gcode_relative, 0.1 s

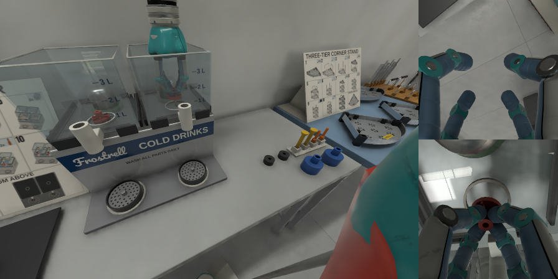R 483 -203 971, 1 2 -100, -93 -37 -1, 8, tips 0 -12 123, 9 0 122, 0 9 123, -12 0 122. L 272 429 943, 1 0 -100, 0 -100 0, 45, tips 0 30 123, 29 0 123, 0 -29 123, -29 0 123. Base. Head -38 40. Camera 143 -52 1103, 60 -47 -64, -62 -79 0

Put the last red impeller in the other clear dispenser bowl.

T1 G91 G1 X-0.6 Y-0.1 Z-2.7 A0.0 B0.0 C0.0 S0.0
T2 G91 G1 X0.0 Y0.0 Z0.0 A0.0 B0.0 C0.0 S46.1
